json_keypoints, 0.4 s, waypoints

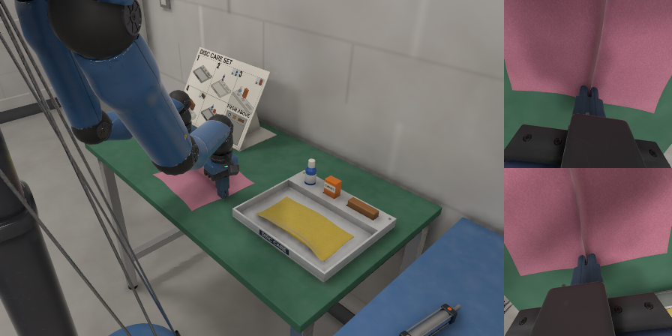R 440 119 14, 0 0 -100, 100 7 0, 3. L 425 347 14, 1 0 -100, -100 -6 -1, 3. Base. Camera -71 -812 766, 47 71 -53, 83 -56 -1
{"right": {"points": [439.6, 119.0, 133.7, 428.5, 118.7, 13.6, 451.5, 120.3, 13.7]}, "left": {"points": [424.6, 347.7, 133.6, 413.6, 346.6, 13.6, 437.0, 348.1, 13.7]}, "base": [0.0, 0.0, 0.000]}

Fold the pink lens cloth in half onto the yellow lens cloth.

{"right": {"points": [434.8, 119.8, 168.6, 427.2, 118.7, 48.2, 452.5, 120.4, 49.3]}, "left": {"points": [419.6, 347.5, 168.6, 411.7, 346.8, 48.2, 437.9, 348.5, 49.3]}, "base": [-0.1, 0.1, 0.000]}
